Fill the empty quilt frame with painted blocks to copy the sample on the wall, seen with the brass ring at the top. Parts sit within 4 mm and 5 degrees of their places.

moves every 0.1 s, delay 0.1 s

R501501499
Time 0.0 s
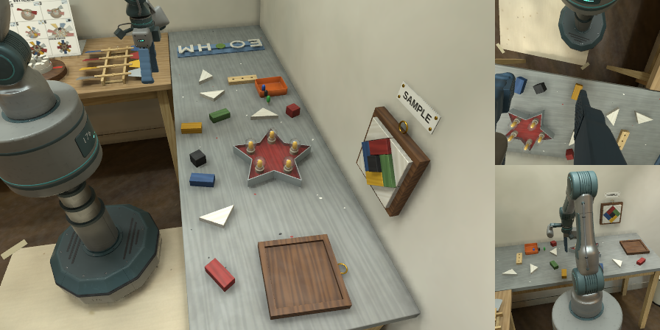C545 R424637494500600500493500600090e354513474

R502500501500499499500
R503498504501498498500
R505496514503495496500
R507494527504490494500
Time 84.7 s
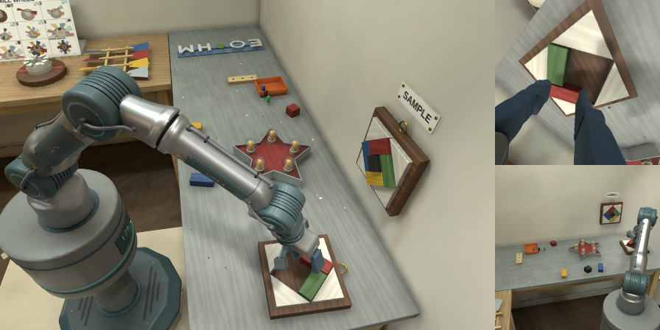C545 R535685356528595511426514566045e437585373

R466484559493509496500
R465491560496509497500
R465496561500509499500
R465499561503508500500
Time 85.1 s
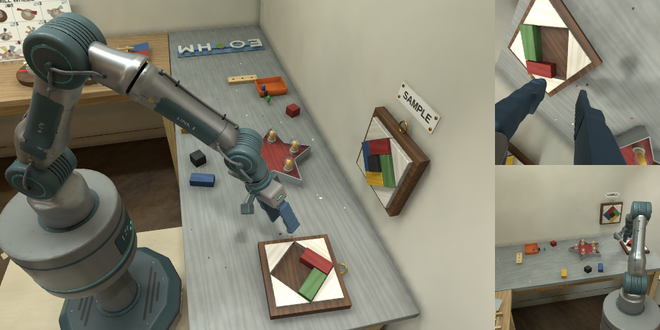C545 R521679380534594498437525574052e421568389

R465501561506507501500
R464501561507507502500
R464501561508507503500
R464501562508507503500
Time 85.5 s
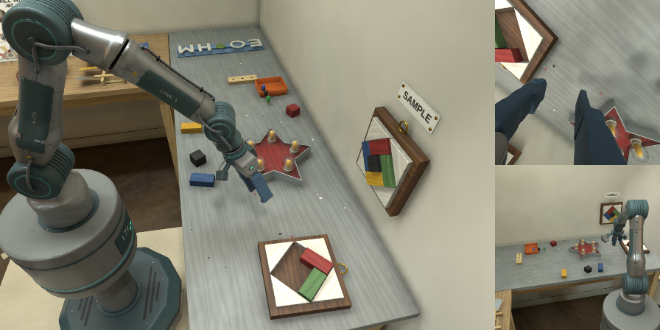C545 R506679405533594501446519582052e410562399

R465501562508508503500
R465501562508508503500
R465501561509507503500
R464501561509507504500
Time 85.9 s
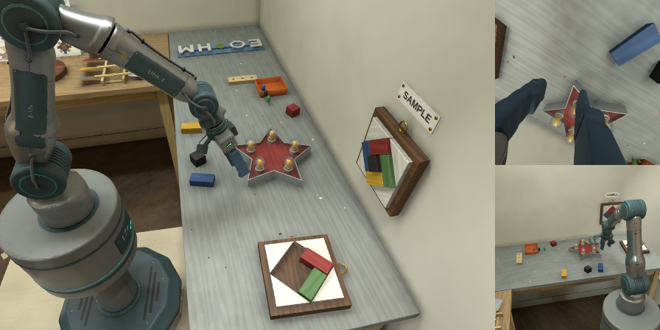C545 R492679431531595506455509589052e401559406

R464500561508507504500
R464501562508507504500
R464503562508507504500
R465506562508507504500
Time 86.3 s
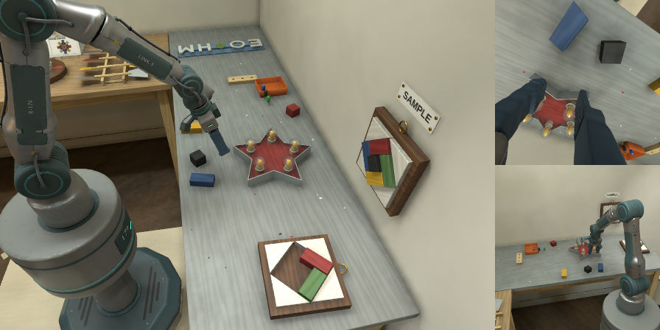C545 R477679456528595513464498593052e395558412

R465510562506507504500
R465513562505507503500
R465517561502508501500
R466518560500509500500
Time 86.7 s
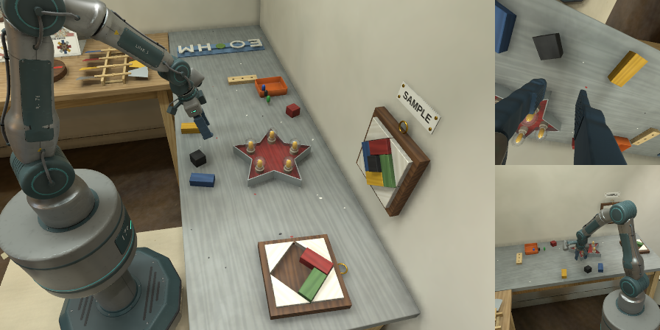C545 R463683481526595516475490596052e393559421

R468519556498509498500
R472517549497508497500
R480514535496506496500
R487511522496504496500
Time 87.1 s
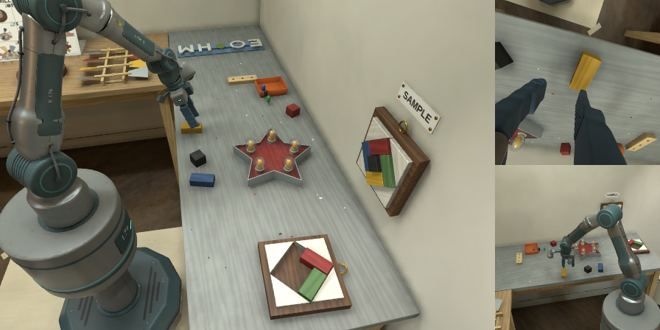C545 R450690503531595508487496599052e393564437

R493508510
R497504504499501499500
hold
hold
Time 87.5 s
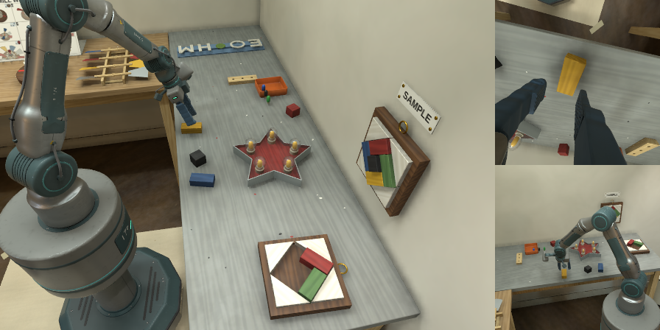C545 R448693507534594503490500599052e392567444

R500501499
hold
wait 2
R499500498
R499500497
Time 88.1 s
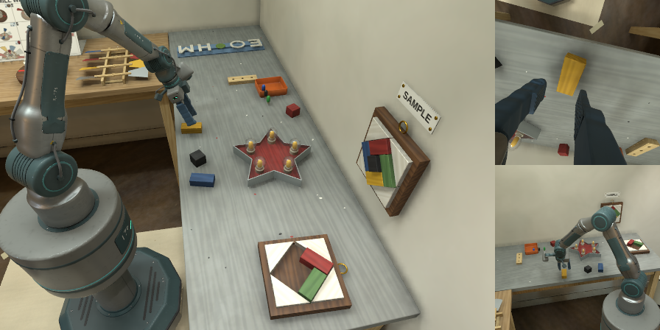C545 R448693507534594504490500599052e393567444

hold
hold
hold
R499503499
R499505499
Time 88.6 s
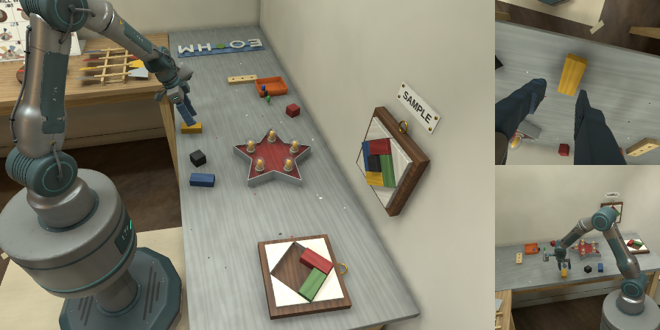C545 R448693507534594504490500599052e393567444

R500511499500502500500
R501515499500504500500
R501519498500504500500
R500517497
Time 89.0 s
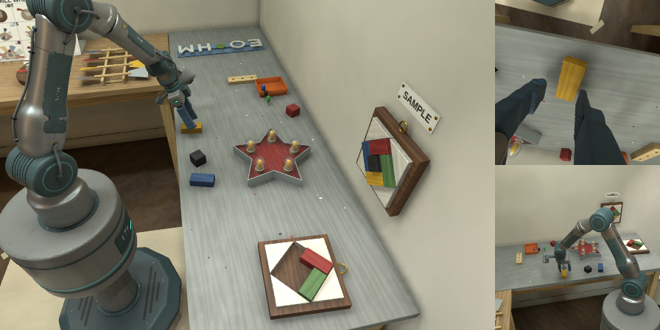C545 R449698507534594502493500600052e394569446

R499513497
R499507498
hold
hold
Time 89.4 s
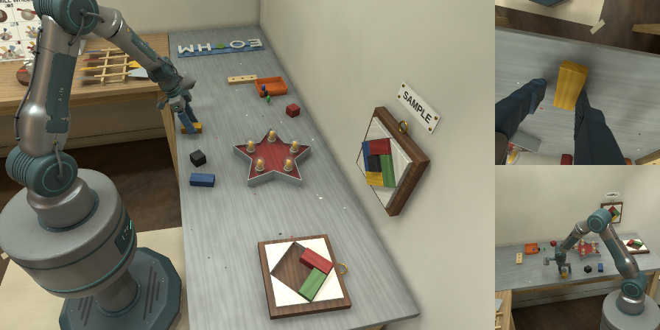C545 R449702506534594502494500600052e396571449

hold
R499501499500500500477
hold
hold
hold
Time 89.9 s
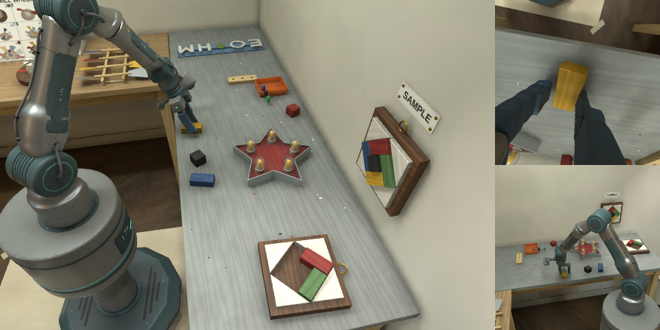C545 R449702506534594502494500600036e396571449

hold
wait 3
R501496497502500501500
R503491492504501502500
R509483481505502503500
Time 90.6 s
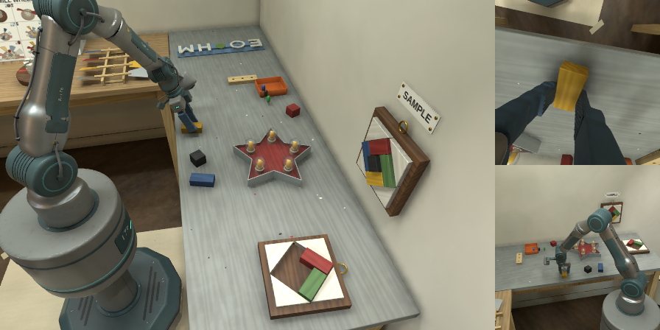C545 R449701506533594503494498600036e396571448

R515478468506503504500
R523474454508504505500
R529472443508506505500
R533472437507507504500
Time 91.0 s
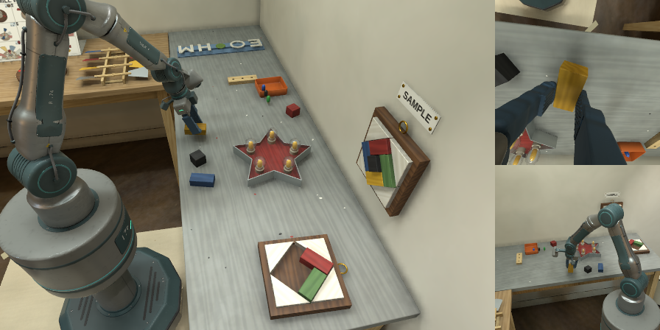C545 R457692491528595512499488599036e396564435

R533474436505507503500
R533479435502508501500
R534484434500509500500
R535492434498509499500
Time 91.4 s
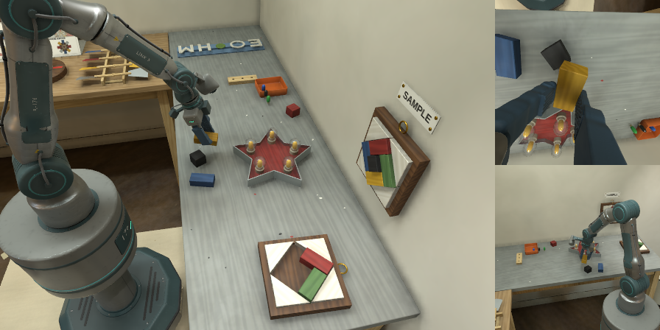C545 R471682465526595517510480597036e394558417

R535497434497509499500
R535500434496509498500
R535501433496509498500
R535501433496509498500
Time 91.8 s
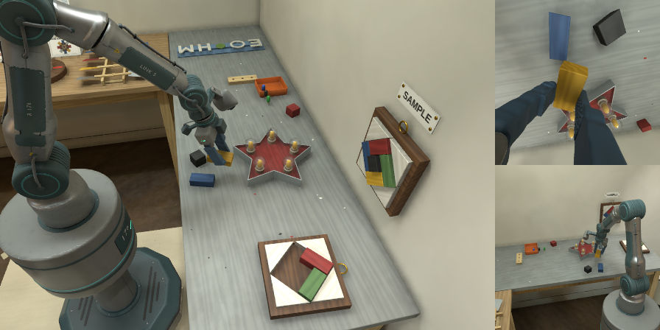C545 R486680438529595511522482596036e397558409

R535501433496509499500
R535501434497509498500
R535501434497510498500
R535501434496510498500
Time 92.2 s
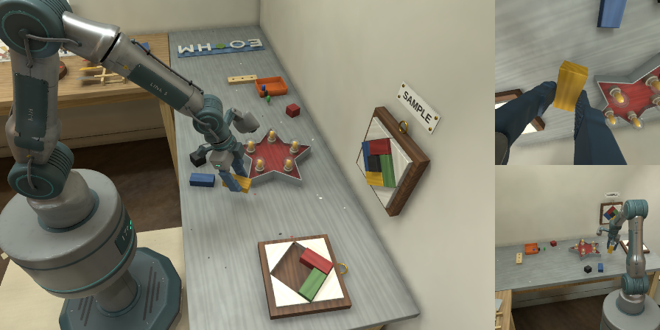C545 R500680410531595505534484593036e405560402

R535502434496509499500
R535504433496509499500
R535507433495509499500
R535510434494510500500
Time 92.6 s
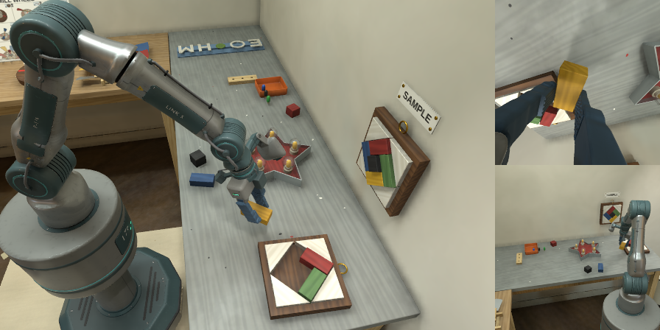C545 R515681383533595497545487588036e415565394

R534512435493510501500
R532513439493509501500
R528512446494508501500
R520511460494506501500
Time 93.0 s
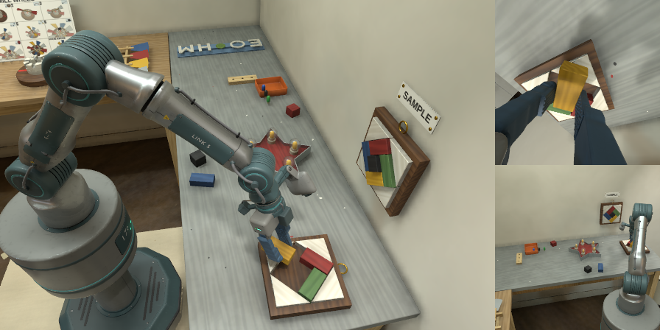C545 R529685357530594486557495582036e428574384

R513509473495504501500
R507506488
R503503496498501500500
hold
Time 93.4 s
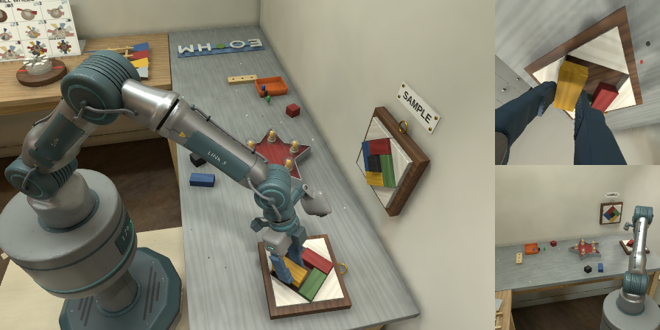C545 R534688347527594480561499580036e435581380

hold
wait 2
R499501502
hold
R499501502
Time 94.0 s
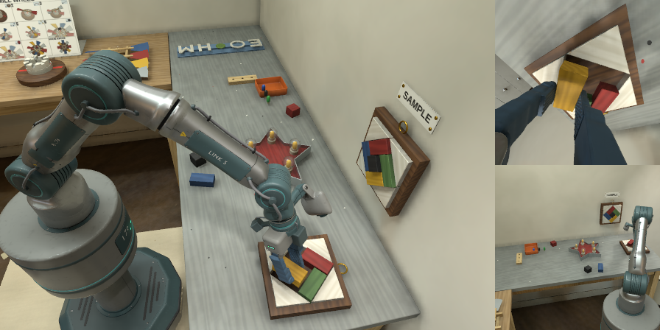C545 R534688347527594479561500579036e435581380

hold
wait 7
R499502501
R499504501
R498506500
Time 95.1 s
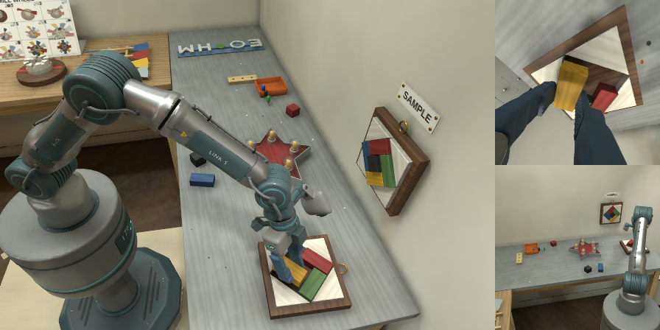C545 R534689347527594479561500579036e436582380

R498506500
R499506500
R499505501
R499505501
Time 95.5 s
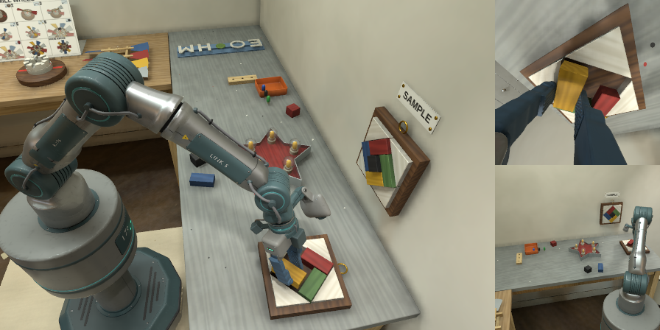C545 R534692347527594479561500579036e436582380

R499506501
R499506501
R499506500
R499506500
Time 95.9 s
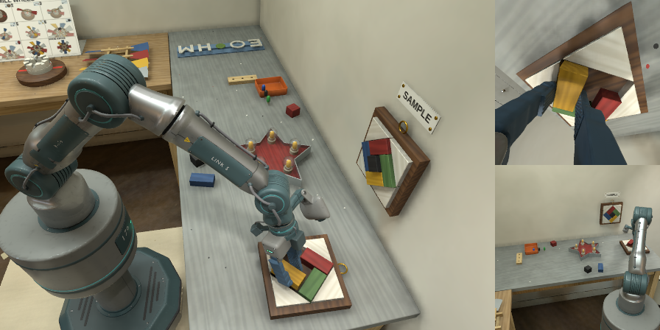C545 R534694347527594479561500579036e437583380

R499507500
R499506500
R498505499
R498504499
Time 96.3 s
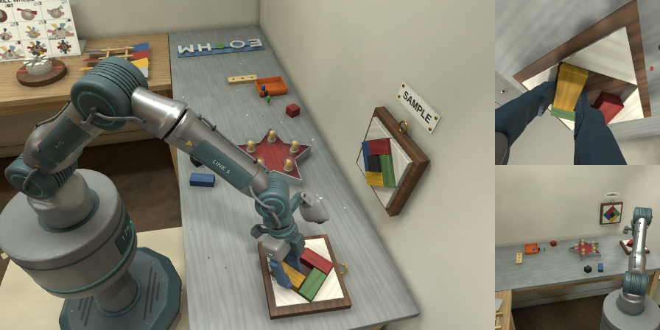C545 R534697347527594479561500579036e438584379

R498503499
hold
hold
R499501500500500500514
R499501500501500500509
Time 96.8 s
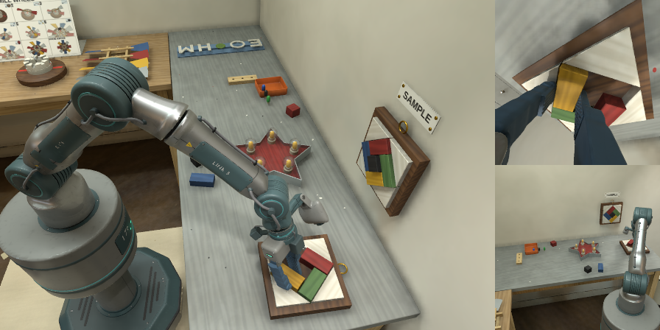C545 R533697347527594479561500579036e438585379

hold
hold
R499501501
hold
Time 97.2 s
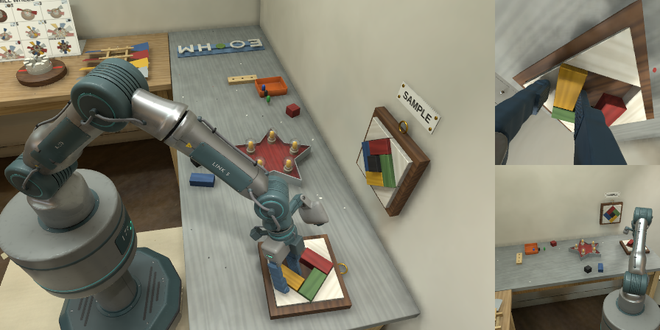C545 R533697346527594480561500579046e438585379

R500501502
R501500503
hold
hold
hold
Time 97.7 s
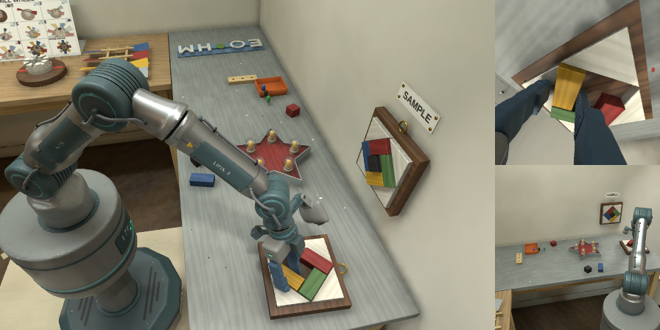C545 R534697347527594480561500579045e439585379

R499496501
R499492501
R499486501
R498483502
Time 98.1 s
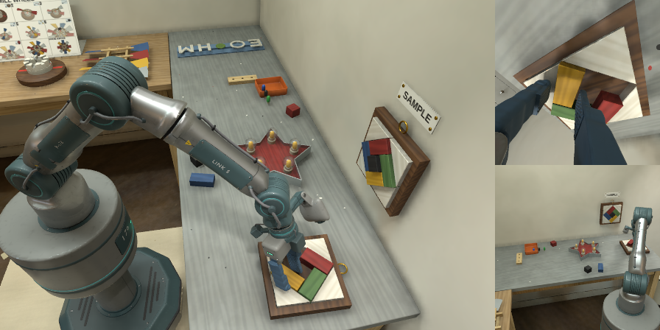C545 R534695347527594480561500579045e438584379

R494480509501498500500
R488480518502496500507
R478482531503494500500
R469486543504491500500
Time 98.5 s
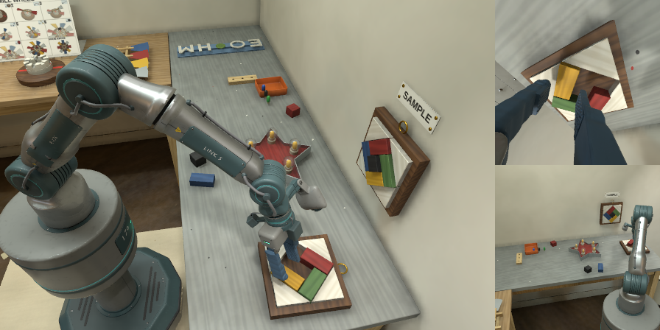C545 R531687352528594483558498582051e433579381

R463491554504489500500
R459497559504488499500
R458500561504488499500
R457501561504488499500
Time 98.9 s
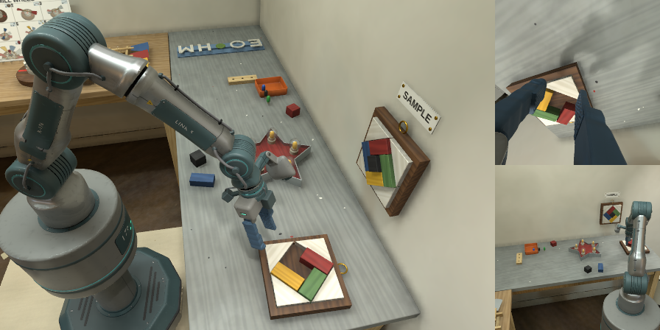C545 R515684374532595492545493589052e420568389

R457502561503488501500
R456503561502488503500
R456506561501488505500
R456509561500488507500
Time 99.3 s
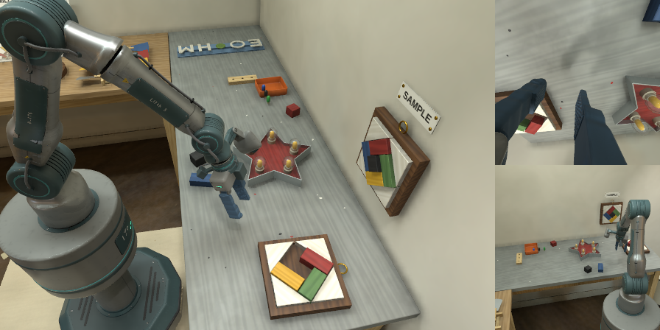C545 R498684399531595499529491595052e407561397

R456513560499489510500
R456514559499489513500
R458515555499489514500
R462515549499490514500
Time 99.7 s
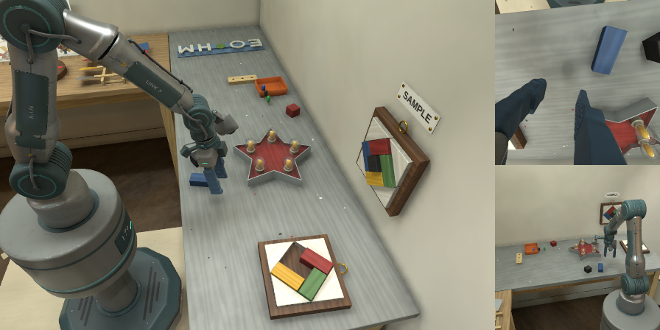C545 R480689423517598501515496599052e403559405

R471513537499493513500
R480510524500495510500
R490507512500497506500
R495504504500499503500
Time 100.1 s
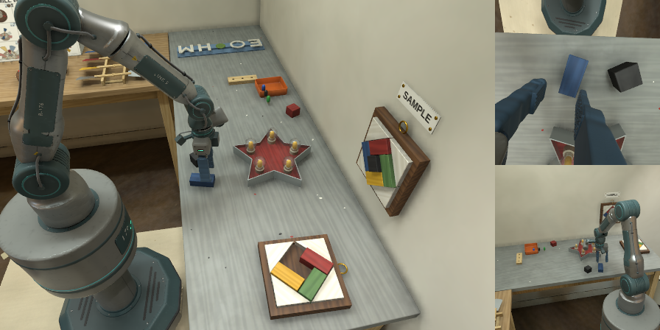C545 R470693437502600500505500600052e406561412

hold
hold
R500501500
hold
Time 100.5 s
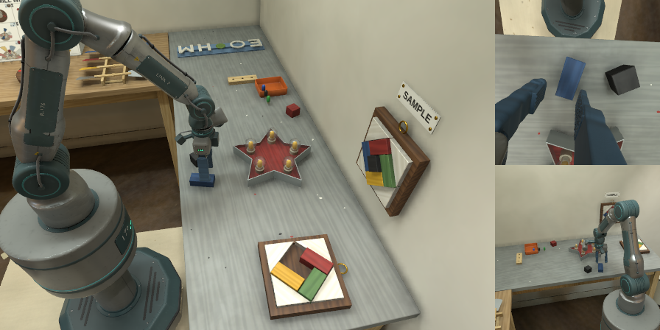C545 R469694438501600500505500600052e407562413

hold
hold
R499500499
R499500498
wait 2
